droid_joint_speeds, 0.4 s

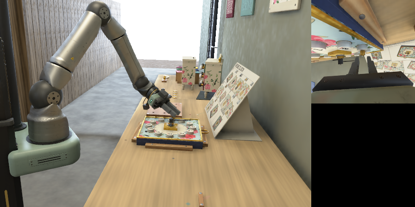R joints -18 34 -8 119 -86 54 -31, 556 -93 71, 37 -79 -49, 91 42 1, 23. Torso joints 475. Base. Camera -126 -1064 453, 49 83 -28, 86 -51 3

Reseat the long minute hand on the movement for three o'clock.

[0.29, -0.11, 0.15, -0.36, 1.09, 0.12, -0.52, 0.79, 0.000, 0.000, 0.000, 0.000]
